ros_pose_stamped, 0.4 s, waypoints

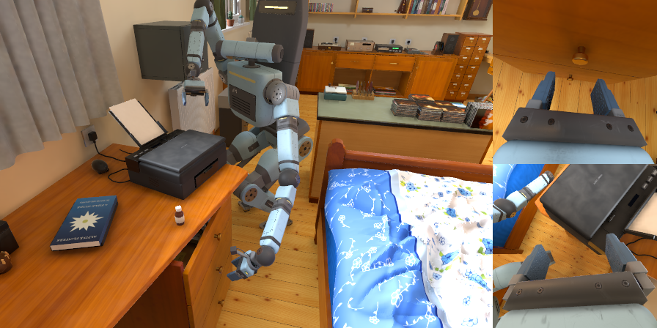R 461 124 675, 25 68 -69, 97 -23 12, 94. L 568 657 113, 53 -53 -67, -71 -71 0, 61. Camera 978 1384 1102, -47 -73 -50, -85 53 1
right_pose: {position: {x: 0.4612, y: 0.1244, z: 0.6752}, orientation: {x: -0.707, y: -0.587, z: -0.340, w: 0.199}}
right_gripper: {position: 0.0940}
left_pose: {position: {x: 0.5676, y: 0.6571, z: 0.1128}, orientation: {x: 0.843, y: -0.350, z: 0.377, w: 0.156}}
left_gripper: {position: 0.0610}

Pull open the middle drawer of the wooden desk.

right_pose: {position: {x: 0.4611, y: 0.1245, z: 0.6744}, orientation: {x: -0.707, y: -0.587, z: -0.340, w: 0.199}}
left_pose: {position: {x: 0.5750, y: 0.6460, z: 0.1042}, orientation: {x: 0.845, y: -0.351, z: 0.373, w: 0.156}}
left_gripper: {position: 0.0570}
